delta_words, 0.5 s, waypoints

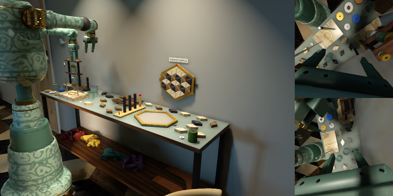R -483 163 1882, -22 96 17, 62 1 79, 56. L -630 230 1941, 0 100 0, 2 0 100, 110. Base. Camera 1305, 0 29 96, 100 0 0

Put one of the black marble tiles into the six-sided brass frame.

R down 127 near 1 L right 1 down 127 B500500500
